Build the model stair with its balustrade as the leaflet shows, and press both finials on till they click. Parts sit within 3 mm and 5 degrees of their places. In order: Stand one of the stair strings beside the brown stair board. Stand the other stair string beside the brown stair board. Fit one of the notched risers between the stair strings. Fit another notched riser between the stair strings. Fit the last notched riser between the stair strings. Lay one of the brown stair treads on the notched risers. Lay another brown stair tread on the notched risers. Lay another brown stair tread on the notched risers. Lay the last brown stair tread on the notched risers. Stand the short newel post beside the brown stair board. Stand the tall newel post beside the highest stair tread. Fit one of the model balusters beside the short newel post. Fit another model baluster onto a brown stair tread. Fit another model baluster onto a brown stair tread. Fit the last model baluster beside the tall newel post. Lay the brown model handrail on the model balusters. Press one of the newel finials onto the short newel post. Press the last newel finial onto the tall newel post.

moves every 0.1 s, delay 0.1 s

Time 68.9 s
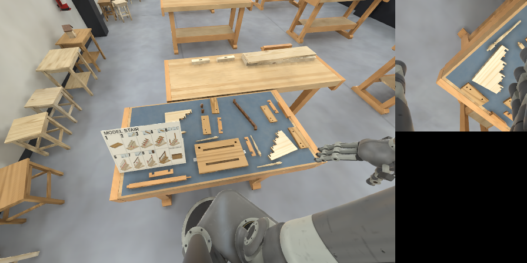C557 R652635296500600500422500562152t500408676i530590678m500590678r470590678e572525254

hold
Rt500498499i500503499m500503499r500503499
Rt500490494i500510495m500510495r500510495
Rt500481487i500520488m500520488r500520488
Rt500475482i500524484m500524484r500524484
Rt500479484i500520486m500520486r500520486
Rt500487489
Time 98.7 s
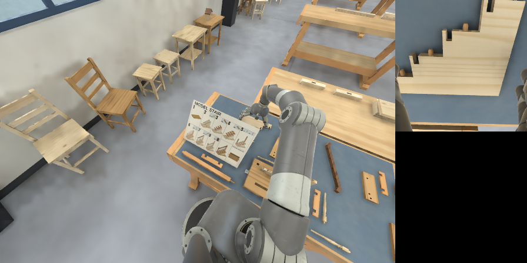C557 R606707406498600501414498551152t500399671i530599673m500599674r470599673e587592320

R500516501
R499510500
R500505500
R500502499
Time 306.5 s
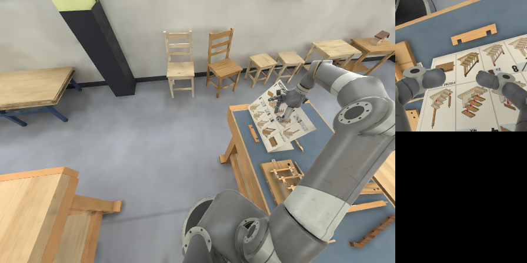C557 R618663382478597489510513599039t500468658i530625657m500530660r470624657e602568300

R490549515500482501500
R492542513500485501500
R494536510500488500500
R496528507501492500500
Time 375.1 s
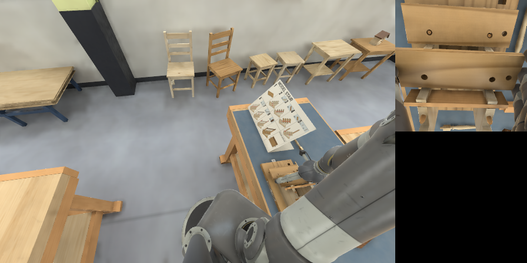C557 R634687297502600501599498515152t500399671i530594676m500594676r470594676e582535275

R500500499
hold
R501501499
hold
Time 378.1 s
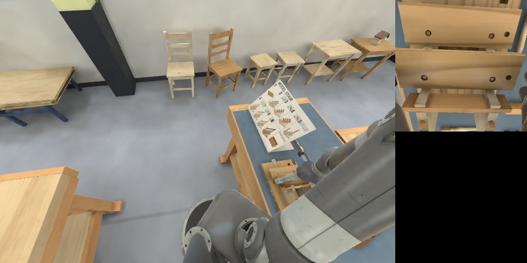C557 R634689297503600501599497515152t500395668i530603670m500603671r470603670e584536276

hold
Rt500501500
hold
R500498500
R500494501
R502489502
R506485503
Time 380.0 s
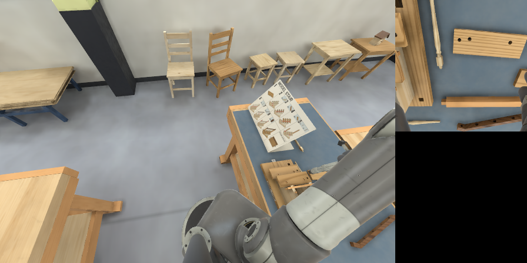C557 R686684307501600500600499509152t500395668i530603670m500603671r470603670e608557285

R532532505500502499500
R525533505
R518530504501501499500
R512524502
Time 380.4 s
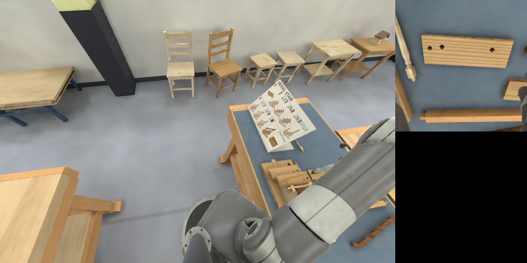C557 R698697310500600499600500507152t500395668i530603670m500603671r470603670e619573288

R507517500
R502509500
R500504501
hold
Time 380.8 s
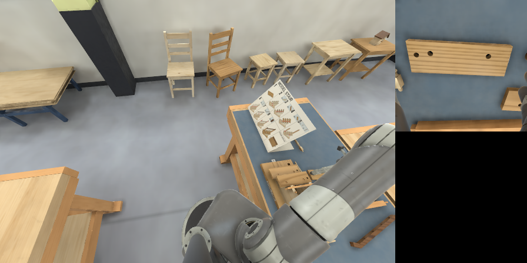C557 R700703310501600500600499507152t500395668i530603670m500603671r470603670e621577288

hold
hold
R499504500
R499509500
R500515499500501499500
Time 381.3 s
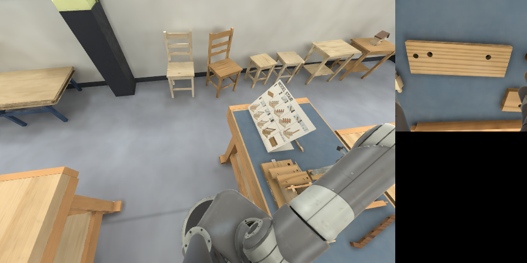C557 R699704310501600500600499507152t500395668i530603670m500603671r470603670e621577288

R501519499
R500518500
R500514500
R500509500
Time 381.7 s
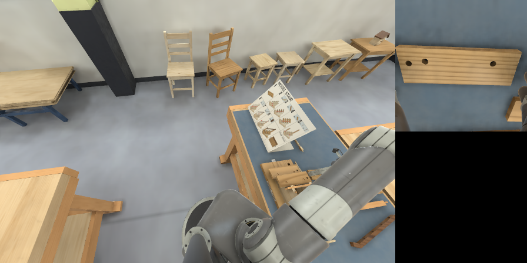C557 R699711310502600500600498506152t500395668i530603670m500603671r470603670e623582289

R500505500
hold
hold
hold
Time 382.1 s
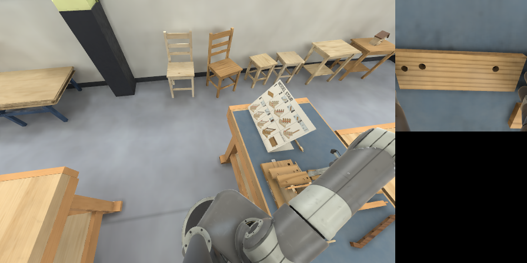C557 R699713310502600500600498506152t500395668i530603670m500603671r470603670e623583289

Rt500503502i500496503m500496503r500497502
Rt500504503m500495503r500497503
Ri500495503m500495503
Rt500504503i500495503m500495503r500496503
Rt500506504i500495503m500496503r500493504
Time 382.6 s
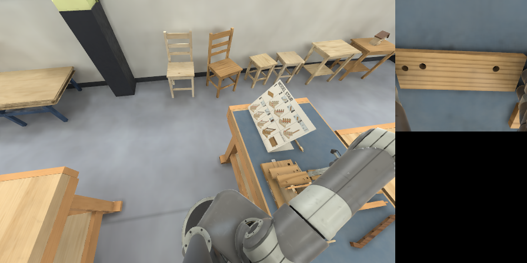C557 R699713310502600500600498506152t500396669i530599673m500599673r470600673e624583289

R500502500t500507504m500496503r500493504
R500503500t500509505i500495503m500494503r500494503
Rt500504502i500494503m500492503r500493503
R500503500i500494503m500492503r500498501
Rt500507504i500497501m500497502r500497502
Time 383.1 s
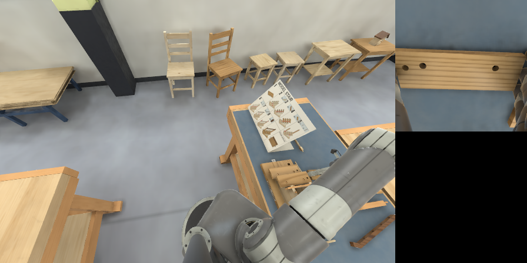C557 R700713310502600500600498506152t500397670i530595676m500594676r470595676e623583289

Rt500514507i500495502m500495502r500494502
Rt500520509i500492502m500492503r500491503
R500503500t500521509i500491503m500490504r500490504
hold
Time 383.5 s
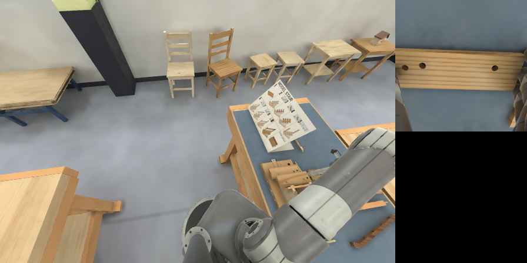C557 R700713310502600500600498506152t500399671i530594676m500594676r470594676e623583289

Rm500490504
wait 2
R500498500
R500494499
R500488499500498500500
R499481500500496500500
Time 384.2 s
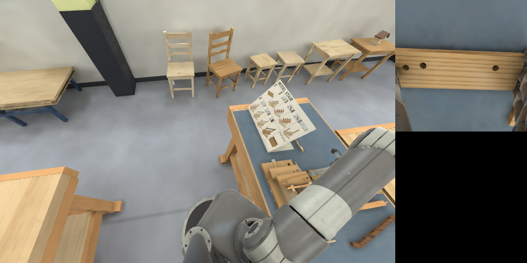C557 R699711309502600500600498506152t500400671i530594676m500595676r470595676e622581288

R497476499500493500500
R494473498500488500500
R492473497500482500500
R491474496500478500500
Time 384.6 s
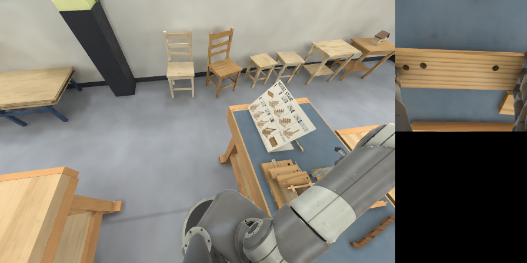C557 R697700309502600501598498521152t500400672i530594676m500595676r470595676e619571285

R490476496500477500500
R489477496500476501500
R489479496499476501500t500518508i500490504r500490504
R490480496499477500500
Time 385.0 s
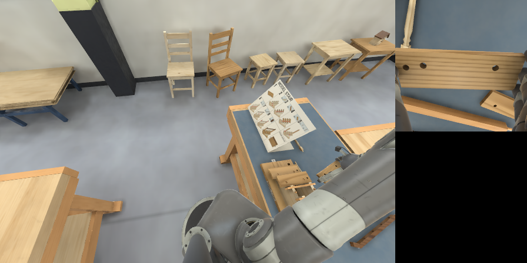C557 R693690307502600502583497555152t500400672i530594676m500595676r470595676e616561279

R489479497500477500500
R489477496500476501500
R489477495499475501500
R489478496499475501500
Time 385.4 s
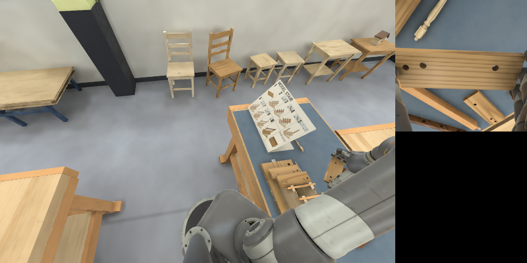C557 R688680305502600502557497582152t500399671i530594676m500594676r470594676e612552273

R489477497500475501500
R489478496500476500500
R489480495500477500500
R488483496500478501500
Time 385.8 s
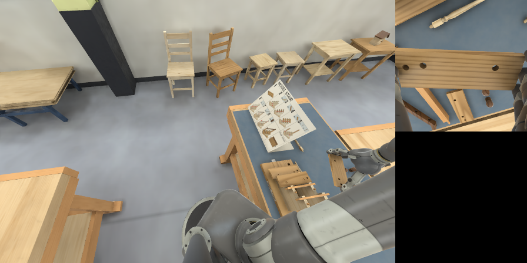C557 R683671304502600502522498598152t500399671i530594676m500594676r470594676e608545266

R486487495499478501500
R483491494499477500500
R481494493500476500500
R479497492500476501500
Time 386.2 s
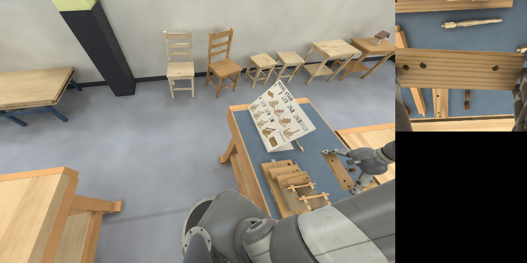C557 R676666301501600502486498599152t500399672i530594676m500594676r470594676e603540260

R479499492500477501500
R479499492500478500500
R477499492499477500500
R476500492499476500500
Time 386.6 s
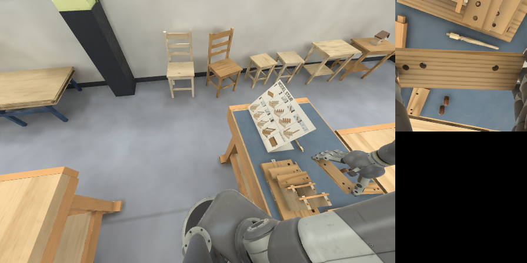C557 R667665298500600502451498587152t500399672i530594676m500594676r470594676e599535255

R476500491500475501500
R476500491500475501500
R476499491500475500500
R476500492500475500500
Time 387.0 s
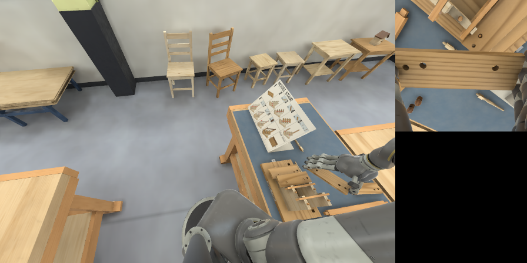C557 R656665294499600501421498562152t500399672i530594676m500594676r470594676e593531251

R478500492500477501500
R479500492500478501500
R478499492500477500500
R476500492499476500500
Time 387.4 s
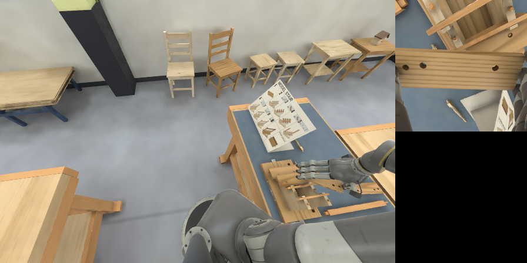C557 R646665290499600501404498529152t500399672i530594676m500594676r470594676e587528247

R478502491499477500500
R481505492500479501500
R485510492500484501500
R489515492500489500500
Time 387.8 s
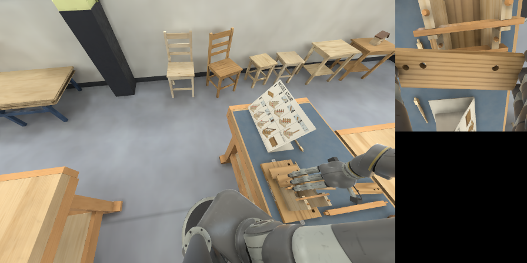C557 R637667287498600500400498495152t500399672i530594676m500594676r470594676e584526245

R494516494500494500500
R498514495500497501500
R500511496
R500508498
